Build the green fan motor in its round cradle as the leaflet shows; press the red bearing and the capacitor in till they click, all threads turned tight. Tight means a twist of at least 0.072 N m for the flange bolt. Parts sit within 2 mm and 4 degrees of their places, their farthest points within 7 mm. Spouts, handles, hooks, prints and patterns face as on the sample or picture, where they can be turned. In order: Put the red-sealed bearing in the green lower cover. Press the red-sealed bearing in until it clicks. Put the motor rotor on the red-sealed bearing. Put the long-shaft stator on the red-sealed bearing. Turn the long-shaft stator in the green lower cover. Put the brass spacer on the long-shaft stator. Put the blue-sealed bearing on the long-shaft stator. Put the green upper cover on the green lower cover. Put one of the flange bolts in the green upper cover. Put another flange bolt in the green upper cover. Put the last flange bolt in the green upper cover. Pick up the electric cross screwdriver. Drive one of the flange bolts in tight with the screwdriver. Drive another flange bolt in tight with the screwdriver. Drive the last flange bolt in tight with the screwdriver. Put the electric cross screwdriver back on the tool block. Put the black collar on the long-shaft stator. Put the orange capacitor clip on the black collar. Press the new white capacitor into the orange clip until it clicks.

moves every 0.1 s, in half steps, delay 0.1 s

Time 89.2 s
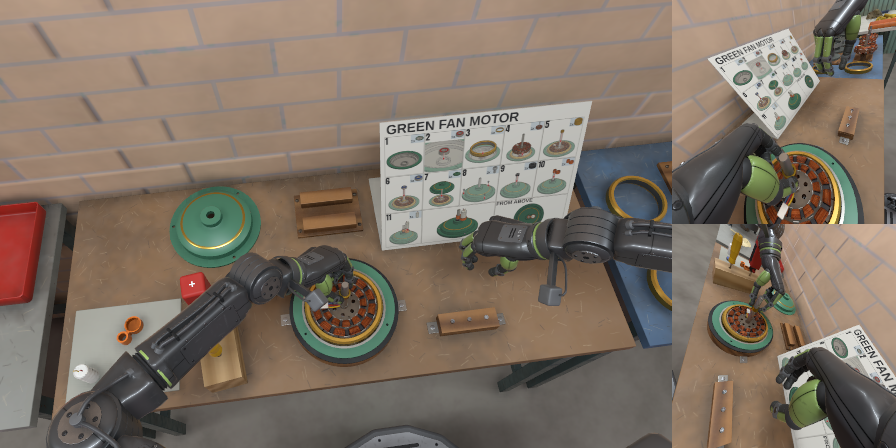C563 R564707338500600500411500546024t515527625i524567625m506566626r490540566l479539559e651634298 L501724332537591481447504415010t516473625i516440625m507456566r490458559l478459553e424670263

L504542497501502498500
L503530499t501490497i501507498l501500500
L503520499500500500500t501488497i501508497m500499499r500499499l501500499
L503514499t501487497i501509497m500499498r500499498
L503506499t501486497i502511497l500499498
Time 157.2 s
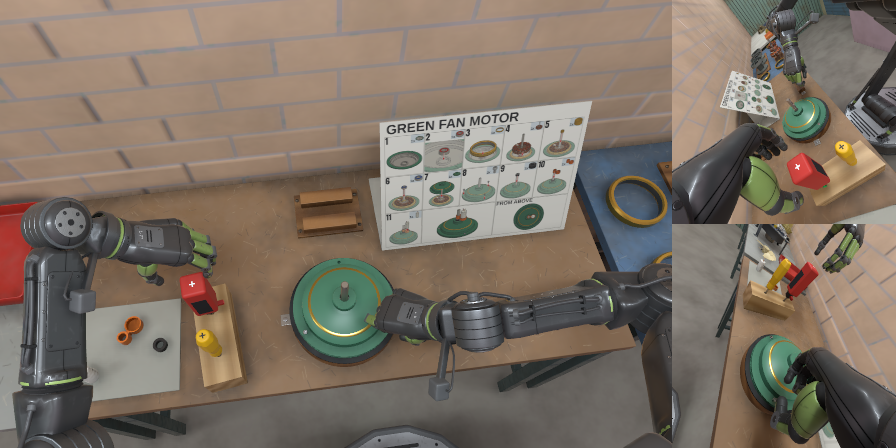C563 R527721311502600506407499537010t517529606i518565608m506543574r490540566l479539560e626678310 L435689326500600500404500474062t515492625i521415626m504415625r488414622l473412610e418664254

R607532520496470500500
R604532525496470503500
R603534531496468500500
R600534537496468500500
R591534538496470500500
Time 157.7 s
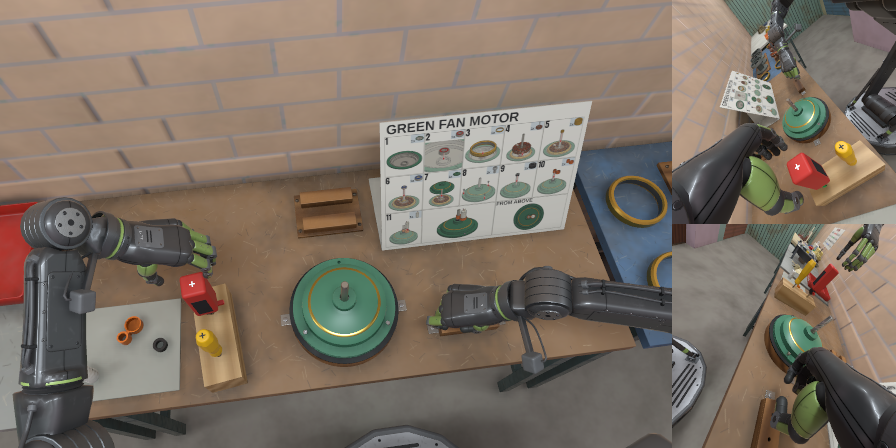C563 R556730317500600502400500509010t517529606i518565608m506543574r490540566l479539560e652671296 L435689326500600500404500474062t515492625i521415626m504415625r488414622l473412610e418664254

R576534535497474501500
R552530525497480501500
R533524515498488499500
R514520507500494500500
R504514500
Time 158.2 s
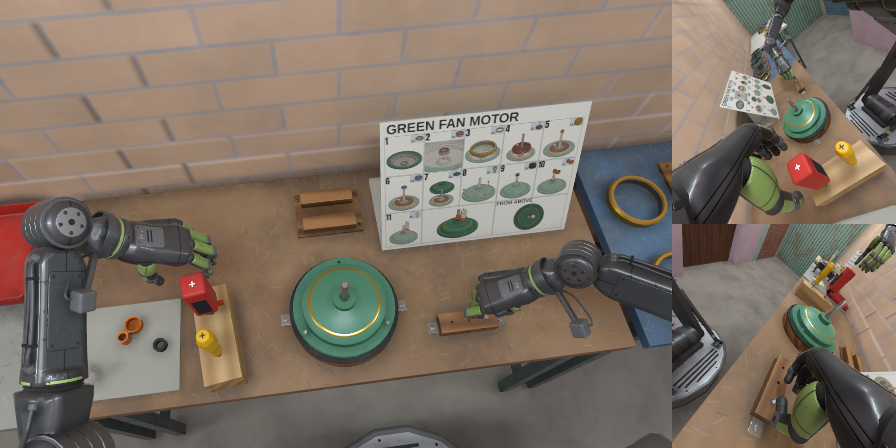C563 R574739326500600500401500489010t517529606i518565608m506543574r490540566l479539560e658672291 L435689326500600500404500474062t515492625i521415626m504415625r488414622l473412610e418664254

R501508498501498498500
hold
R501498498500500500500
hold
R501500498
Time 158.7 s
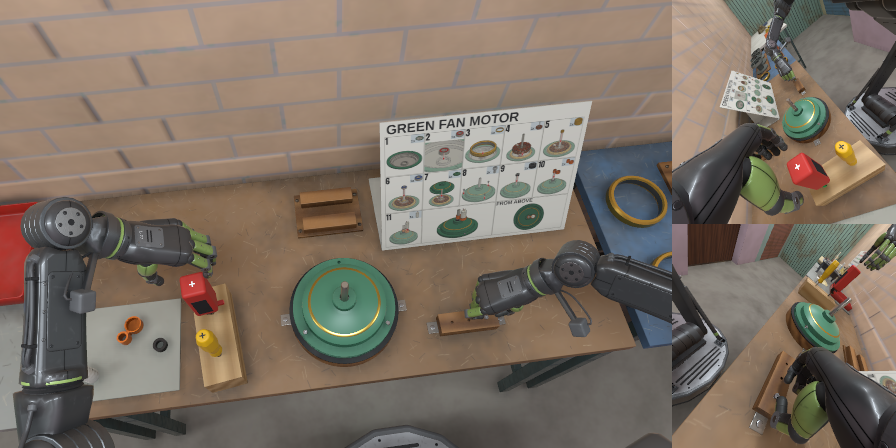C563 R574741326500600500401500487010t517529606i518565608m506543574r490540566l479539560e657673291 L435689326500600500404500474062t515492625i521415626m504415625r488414622l473412610e418664254

R500510500
R502520501
R502522501
R502516501
R501508498
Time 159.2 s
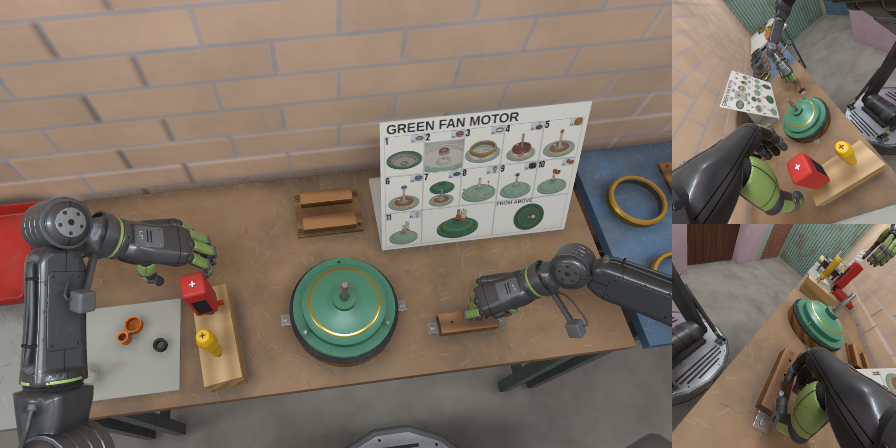C563 R574745327500600500401500487010t517529606i518565608m506543574r490540566l479539560e656674291 L435689326500600500404500474062t515492625i521415626m504415625r488414622l473412610e418664254

hold
R501498498
hold
Rt500505500i500495500
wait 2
Ri500495500
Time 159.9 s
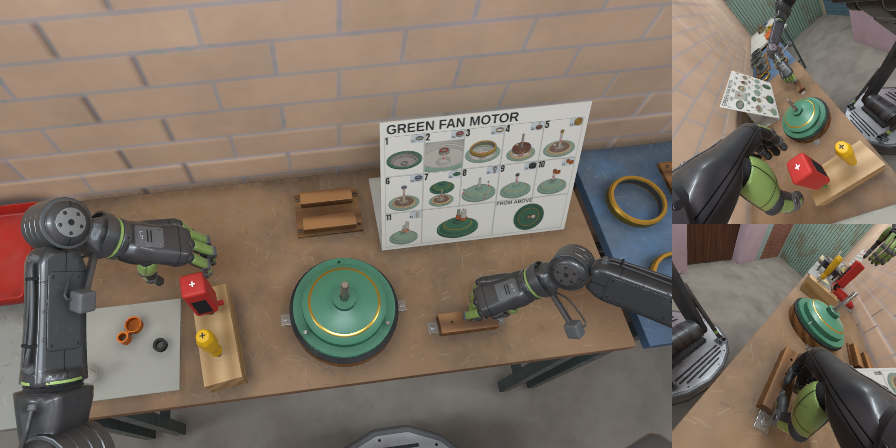C563 R574746327500600500401500487005t517533607i518562608m506543574r490540566l479539560e656675291 L435689326500600500404500474062t515492625i521415626m504415625r488414622l473412610e418664254

Rt500501500i501495500
Rt500501500i501495500
Rt500502500i501495500
Rt500503500i500495500
Rt500503500i500495500
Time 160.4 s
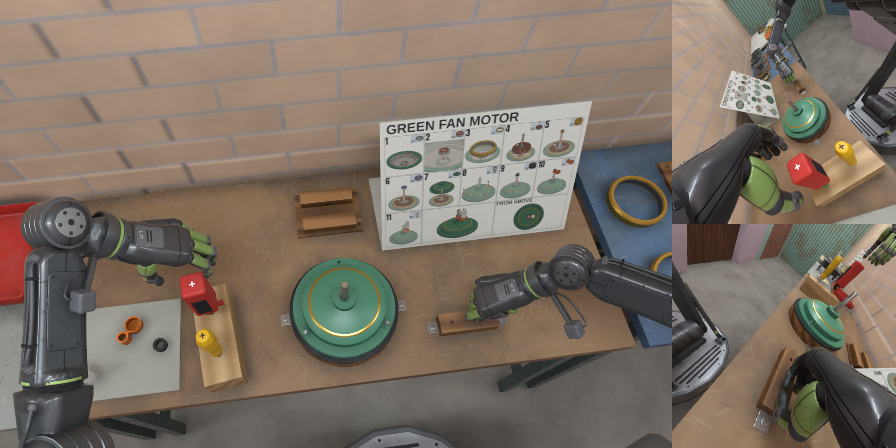C563 R574746327500600500401500487000t517535607i519556608m506543574r490540566l479539560e656675291 L435689326500600500404500474062t515492625i521415626m504415625r488414622l473412610e418664254

Rt500500499i500499499
Rt501502497i501497497m500501498r500500498l500500498
Rm500500497r500500497
Rt501503499i501496499m500500497l500500497
Rt500502500m500500497r500500497
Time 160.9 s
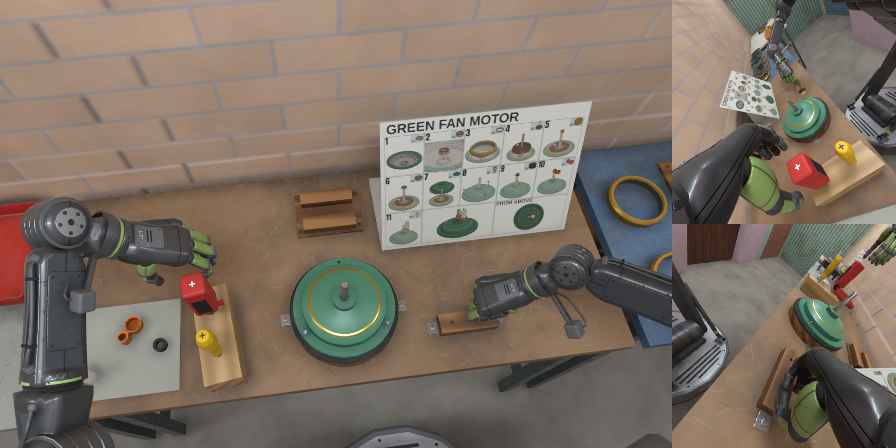C563 R574746327500600500401500487000t518537605i519552607m506543572r490540564l479539558e656675291 L435689326500600500404500474062t515492625i521415626m504415625r488414622l473412610e418664254

Rt500503501i500500501m500500503r500500503l500500502
Rt499503501
Rt499504501
Rt500502500
Rt501501499i500497499m500501499r500500499l500500499
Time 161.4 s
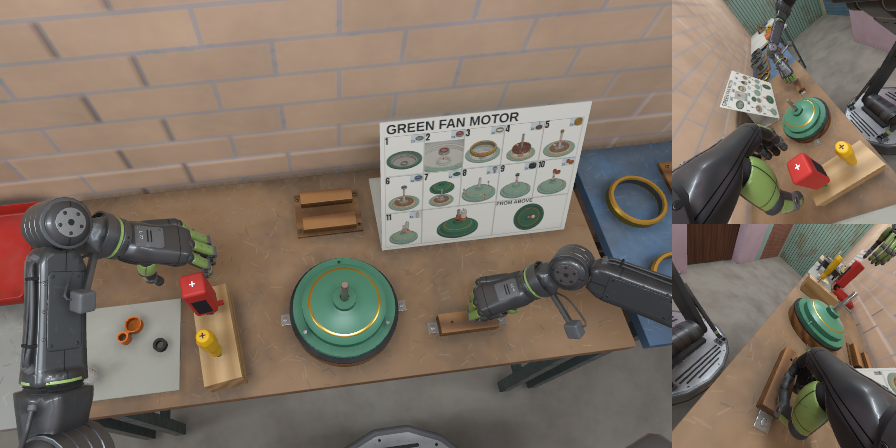C563 R574746327500600500401500487000t517540606i520552608m506543574r490540566l479539559e656675291 L435689326500600500404500474062t515492625i521415626m504415625r488414622l473412610e418664254

Rt501502498i500496498m500500497r500500497l500500497
Rm500500497l501500497
Rm500500497r500500497
Rm500500497r500500497l501501498
Rm500500497l500500498
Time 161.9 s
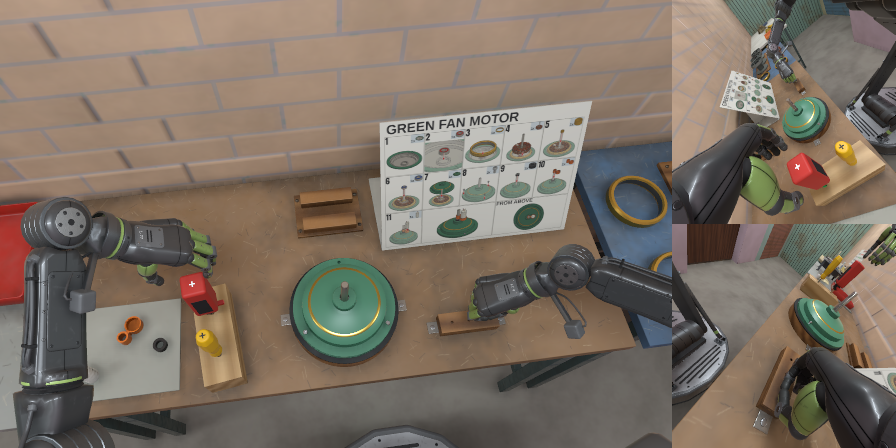C563 R574746327500600500401500487000t518540606i519551608m506543571r490540563l479539557e656675291 L435689326500600500404500474062t515492625i521415626m504415625r488414622l473412610e418664254

Rt500502499
Rt500498500i500503500m500500501r500500501l500500501
Rt500492500i499510500m500499503r500500502l500500502
Rt500490500i498513500m500499504
Rt500492501m500499503r500500502l500500502
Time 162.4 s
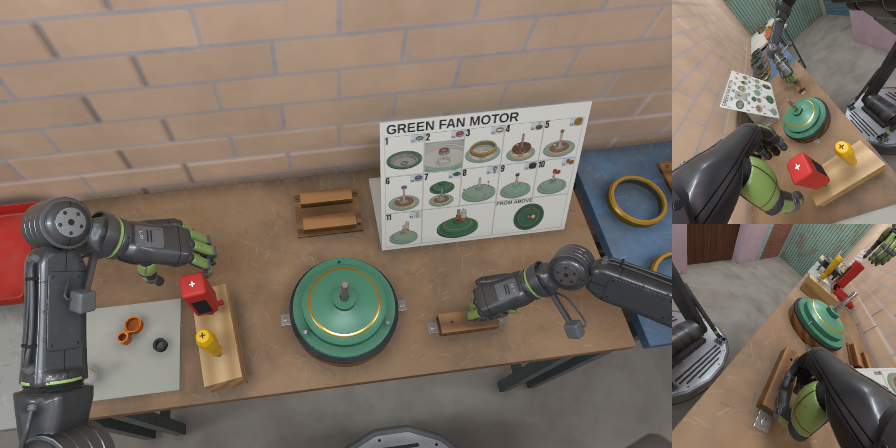C563 R574746327500600500401500487000t518536606i519557607m506543571r491540562l479540556e656675291 L435689326500600500404500474062t515492625i521415626m504415625r488414622l473412610e418664254

Rm500500502r500500502
Rt500498500m500501502l500500502
Rt500499500r499500502
hold
Rl500499501
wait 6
R502500501
R502502501
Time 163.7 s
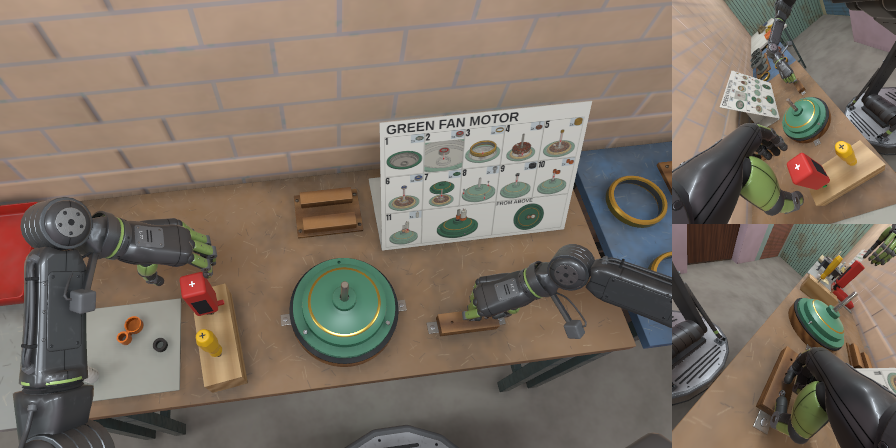C563 R574746327500600500401500487010t517529607i518565608m506543574r490540566l478539560e656675291 L435689326500600500404500474062t515492625i521415626m504415625r488414622l473412610e418664254

R500502500
hold
hold
hold
Rt500505500i501495500
hold
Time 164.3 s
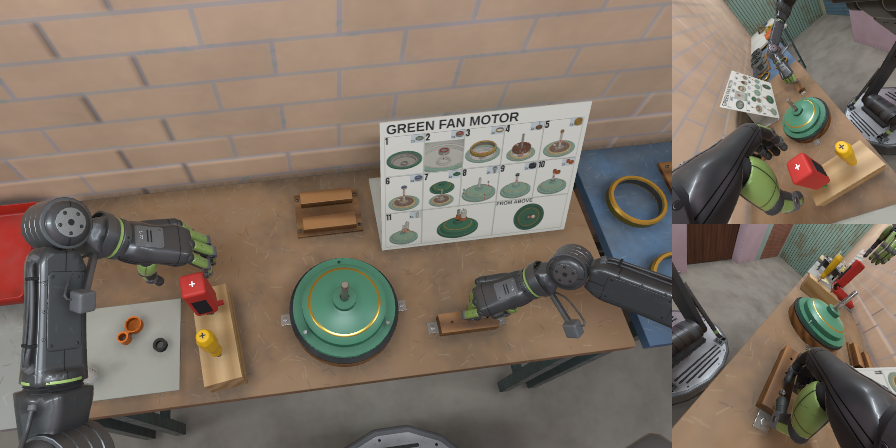C563 R574747327500600500401500487010t517529607i518565608m506543574r490540566l478539560e656675291 L435689326500600500404500474062t515492625i521415626m504415625r488414622l473412610e418664254

Ri501495500
Rt500502500i500495500
Ri500495500
Rt500497500i500495500
Rt500496500i501495500
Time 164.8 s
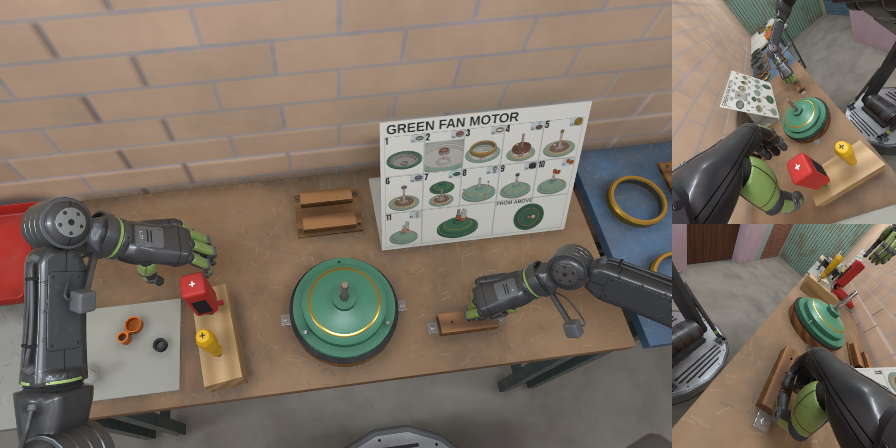C563 R574747327500600500401500487000t517535607i518557608m506543574r490540566l478539560e656675291 L435689326500600500404500474062t515492625i521415626m504415625r488414622l473412610e418664254

Ri501495500
Rt500503499i500499499m500500499r500500499l501500499
Rt500505500i500498500m500501500r501500500l501500500
Ri500499500
Rt500500499i500498499
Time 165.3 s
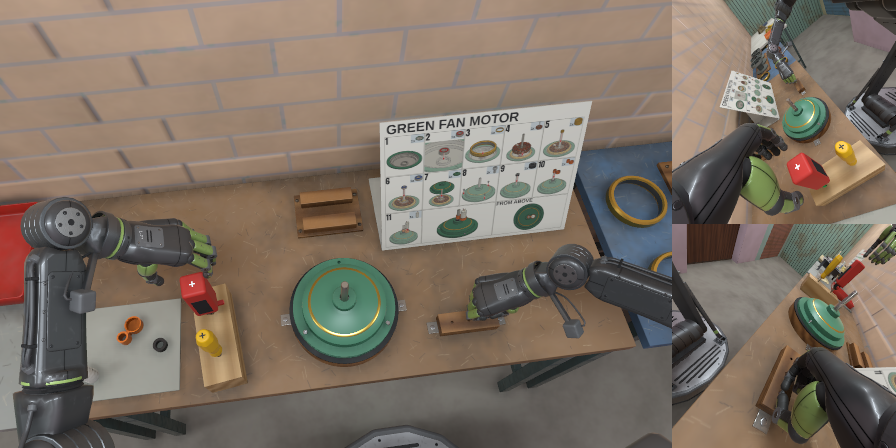C563 R574747327500600500401500487000t517534607i519553608m506544574r490540566l479539559e656675291 L435689326500600500404500474062t515492625i521415626m504415625r488414622l473412610e418664254

Rt501501498i501496497m500500497r500501498l500501498
Rr499500497l500500497
Rt501503499i501495498m500500497
Rm500500497r500500497l500500498
Rt499503498m500500497r500500497l501501498
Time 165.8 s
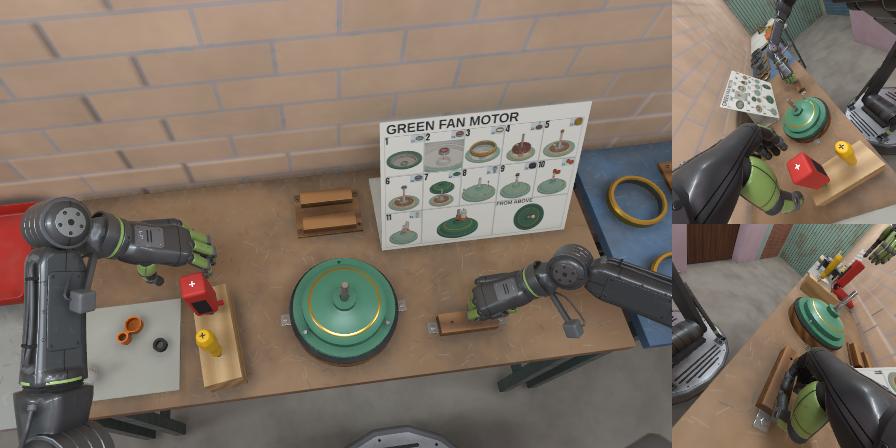C563 R574747327500600500401500487000t518533607i519552608m506544571r490540563l479539557e656675291 L435689326500600500404500474062t515492625i521415626m504415625r488414622l473412610e418664254

Rm500500497
hold
Rt500503498m500500498r500501499l500501499
hold
hold
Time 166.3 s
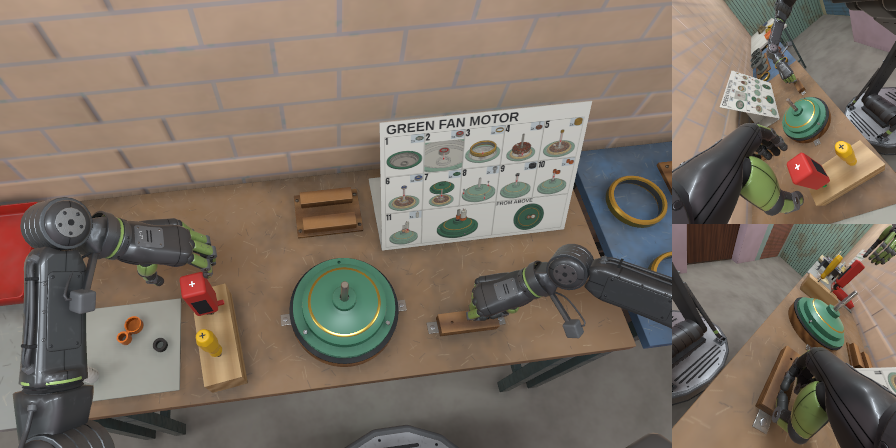C563 R574746327500600500401500487000t518534607i519552608m506544567r490540560l479540554e656675291 L435689326500600500404500474062t515492625i521415626m504415625r488414622l473412610e418664254

R503490499r500501499l500500499e500490504
R501482498
R497478501
R490478502
R467476512
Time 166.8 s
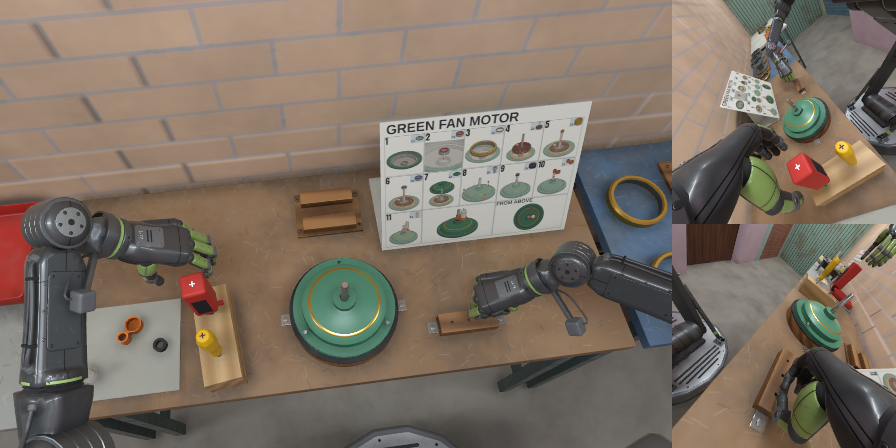C563 R574743327500600500401500488000t518534607i519552608m507544566r490542559l479541553e656673292 L435689326500600500404500474062t515492625i521415626m504415625r488414622l473412610e418664254

R441474521
R416476531
R403476535
R399476537e416500557
R400478536e409498554
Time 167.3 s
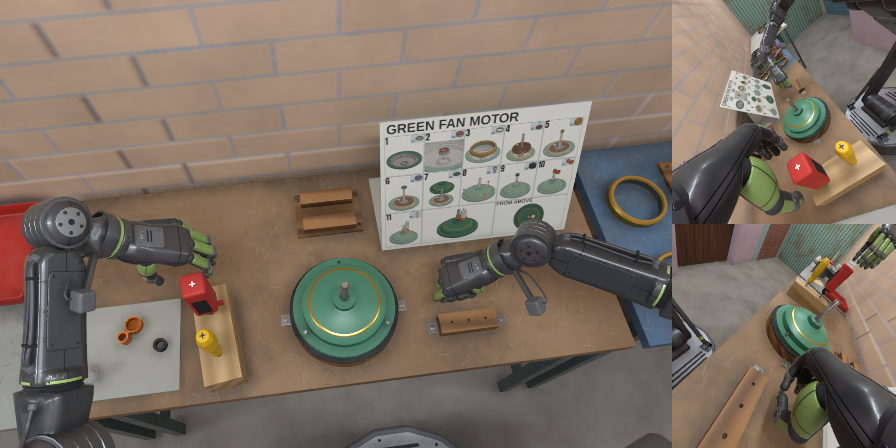C563 R554737335500600499401500487000t518534607i519552608m507544566r490542559l479541553e643675302 L435689326500600500404500474062t515492625i521415626m504415625r488414622l473412610e418664254

R400480536e406498546
R400480536e400498540
R400480536e397496532
R399482537
R397484537
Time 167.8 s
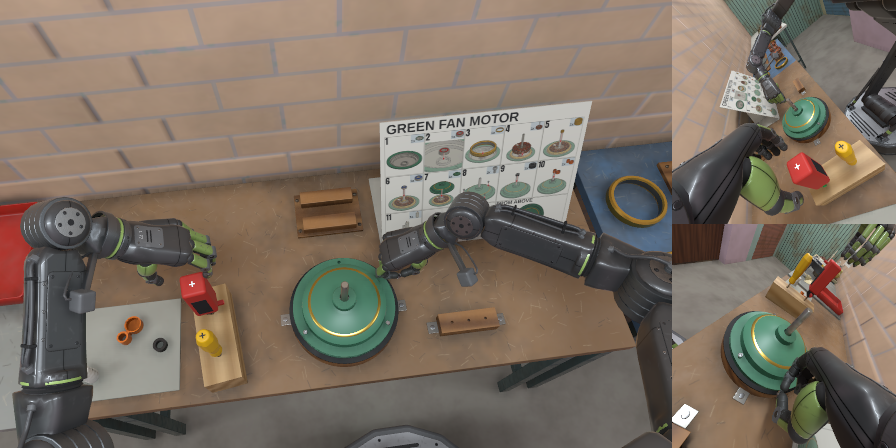C563 R526732345500600499401500487000t518534607i519552608m507544566r490542559l479541553e617674314 L435689326500600500404500474062t515492625i521415626m504415625r488414622l473412610e418664254

R400484536
R408488533
R421494531
R450508519
R476518508
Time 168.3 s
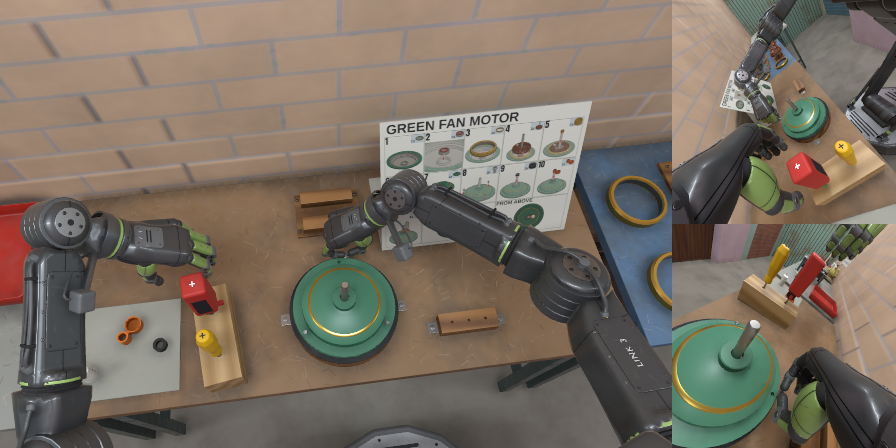C563 R501730354500600499401500487000t518534607i519552608m507544566r490542559l479541553e586673315 L435689326500600500404500474062t515492625i521415626m504415625r488414622l473412610e418664254

R496520503
R503514499
R504506497
hold
R502498496
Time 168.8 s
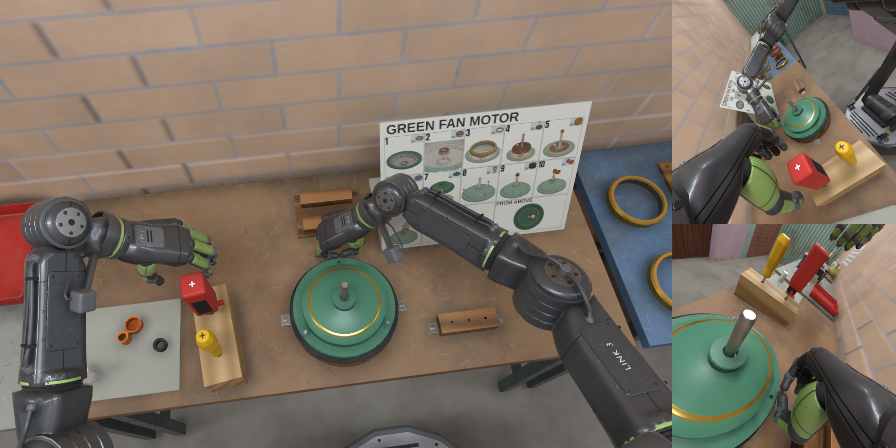C563 R499734355500600499401500487000t518534607i519552608m507544566r490542559l479541553e579674313 L435689326500600500404500474062t515492625i521415626m504415625r488414622l473412610e418664254

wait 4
R504496497
hold
hold
hold
R504512497
R503524499
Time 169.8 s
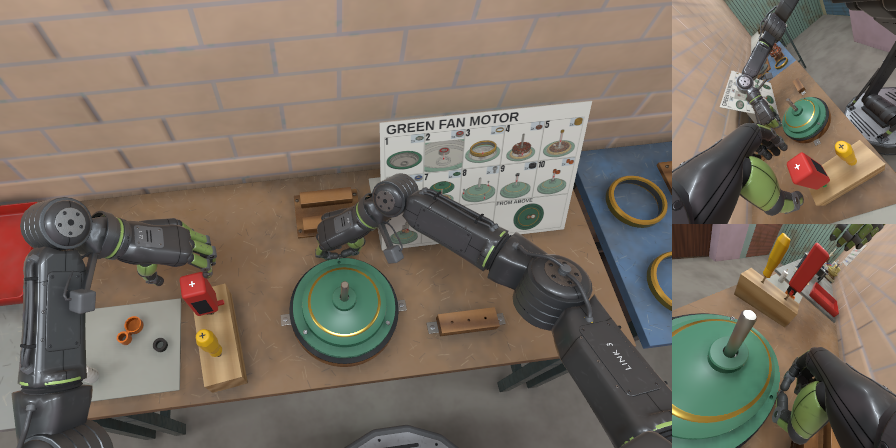C563 R499734355500600499401500487000t518534607i519552608m507544566r490542559l479541553e579674313 L435689326500600500404500474062t515492625i521415626m504415625r488414622l473412610e418664254

R503524499
R503516499
R503512499
R502508496
R502506496
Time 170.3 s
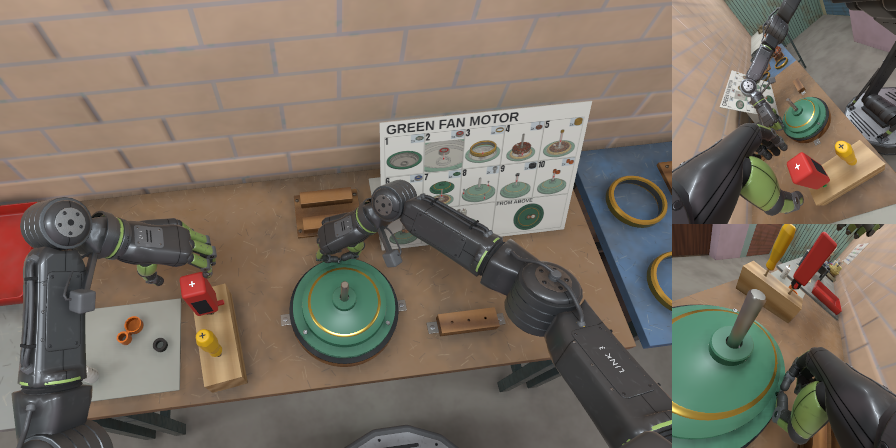C563 R499740355500600499401500487000t518534607i519552608m507544566r490542559l479541553e576677311 L435689326500600500404500474062t515492625i521415626m504415625r488414622l473412610e418664254

R499506497
hold
hold
R504498497503500499500t500503498
hold
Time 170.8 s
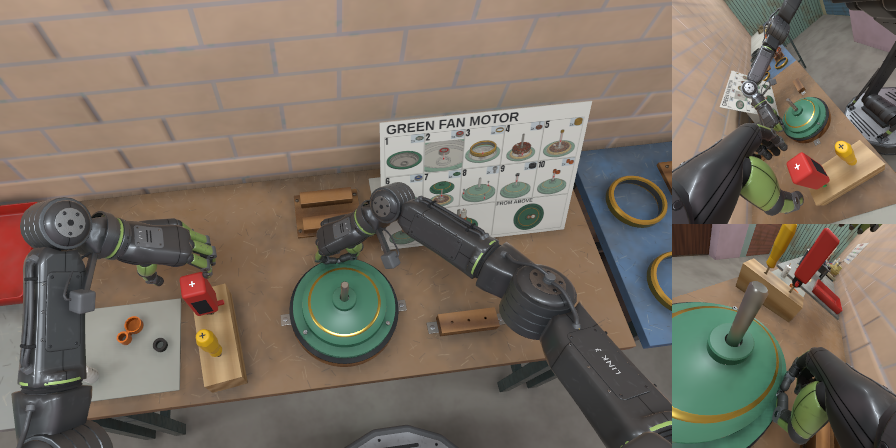C563 R498742355500600499401499487000t518534607i519552608m507544566r490542559l479541553e575678311 L435689326500600500404500474062t515492625i521415626m504415625r488414622l473412610e418664254

hold
Rt500503499i500496498 L510512494
Rt500501499i500499499 L518530491500498500500
Rt500499500i500501500 L515546492
Rt500496500i500503500 L510554494
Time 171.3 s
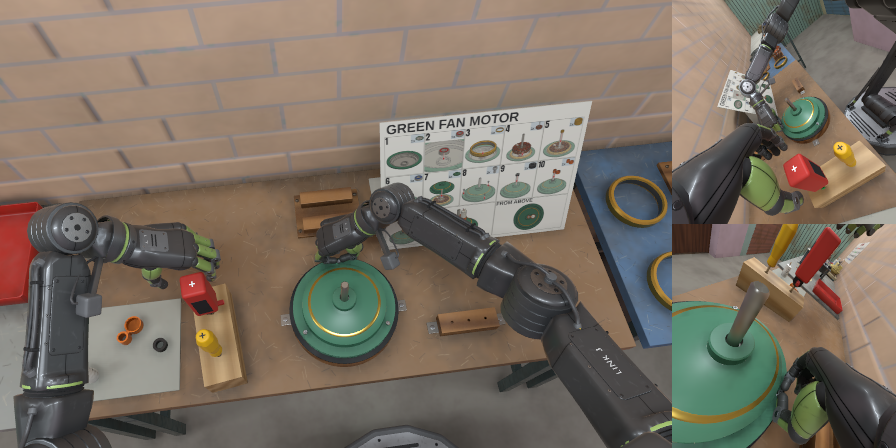C563 R498742355500600500401500487000t518534607i519552608m507544566r490542559l479541553e575678311 L437693325500600499404500473062t515492625i521415626m504415625r488414622l473412610e418666252

R504498497t500494501i500505500 L506558497
R504496497t500496500i499511500m500499503r500500502l500499502 L505556498
R504480497t500500499i499508500m500500506l500499504 L503544499
R509462496500502500500t500502499m500500506e522480514 L503532499
R534458491500506500500m500500505r500500502l500499504e564480524 L504520497
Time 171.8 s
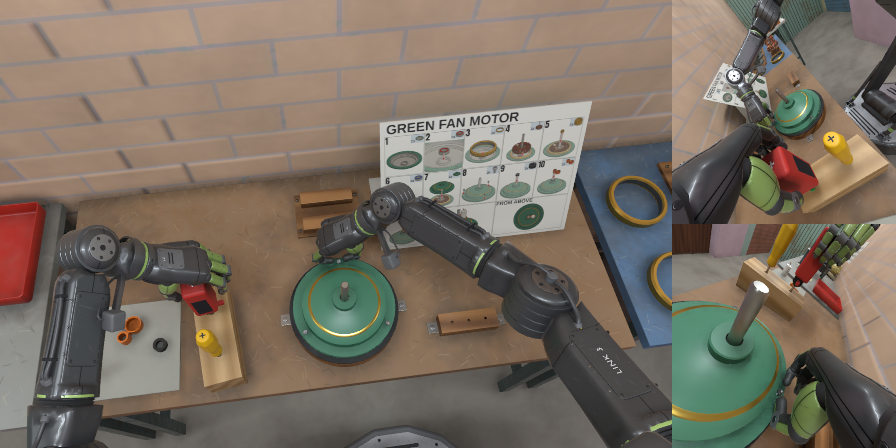C563 R499741356500600500401500487009t517529607i518562608m507543569r490541561l478540555e576677311 L438708325500600499404500473062t515492625i521415626m504415625r488414622l473412610e418670249

R561462482500510500500e599486527 L504512497
R585464477499512502500r500500502e618486521 L504504497
R595464473499514502500r500500502l501500501
R602466470498514499500
R602468470498514499500r500500502
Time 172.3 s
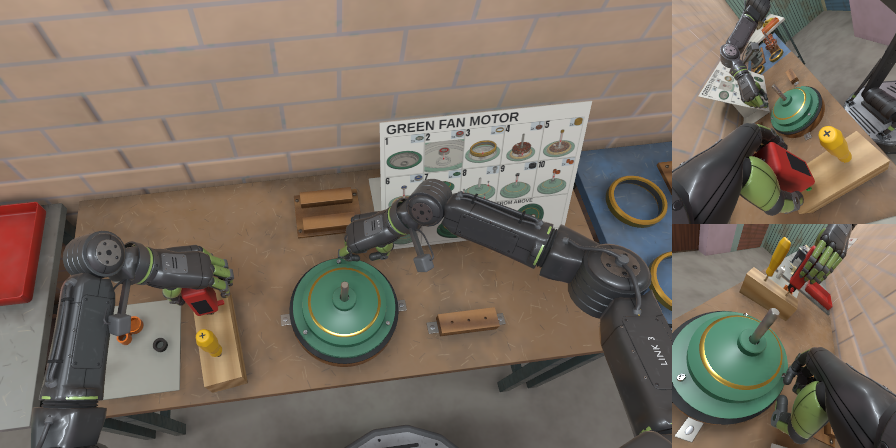C563 R515731352500600501400500497007t518531606i518563608m507543574r490541563l478539559e604672317 L438711325500600499404500473062t515492625i521415626m504415625r488414622l473412610e418671249

R601466471498514499500e609474481
R601468471500514500500r500499501e604472473 L501498498
R602470472500514500500e600476464
R602472472497516501500r500499501e595480457
R594476475497514501500
